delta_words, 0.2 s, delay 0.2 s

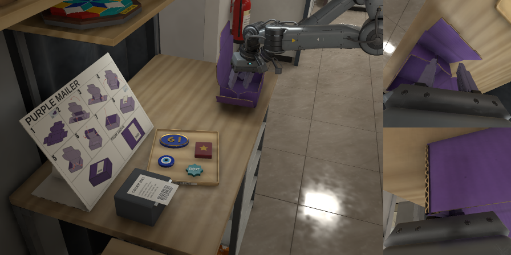R 228 741 1433, -60 78 18, -30 0 -96, 14. L 178 650 1186, -18 97 15, -95 -13 -27, 47. Base. Camera 771, 1 58 81, 100 -1 0

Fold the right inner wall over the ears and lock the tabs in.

R right 2 down 5 away 2 tipleft 1 close 5 L left 19 up 7 near 47 tipaway 10 ccw 24 open 13 B500500500
